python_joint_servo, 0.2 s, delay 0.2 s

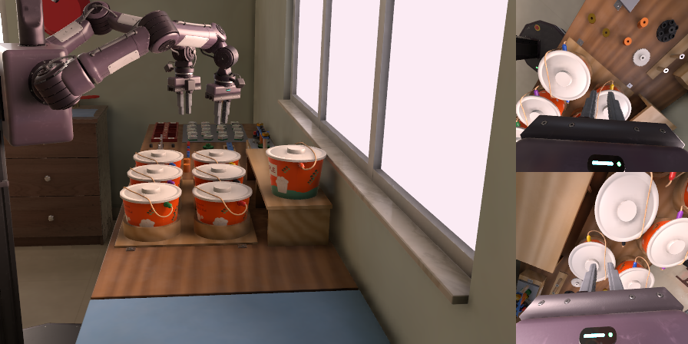R joints 121 12 -127 62 -74 46 36, 607 -116 270, -3 12 -99, -98 -21 0, 20. L joints 125 11 -124 75 -74 40 70, 567 90 269, 0 -1 -100, 98 20 0, 20. Torso joints 702. Base. Camera -245 -1814 644, 49 83 -28, 86 -50 2
right.servo_j([2.109, 0.203, -2.210, 1.076, -1.292, 0.802, 0.623])
right.gripper.move(0.020)
left.servo_j([2.184, 0.194, -2.169, 1.303, -1.290, 0.696, 1.226])
left.gripper.move(0.020)
torso.move(0.702)
base.move(0.000, 0.000, 0.000)

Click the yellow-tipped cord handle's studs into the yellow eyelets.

right.servo_j([2.109, 0.204, -2.209, 1.077, -1.292, 0.801, 0.624])
left.servo_j([2.188, 0.196, -2.167, 1.307, -1.293, 0.698, 1.225])
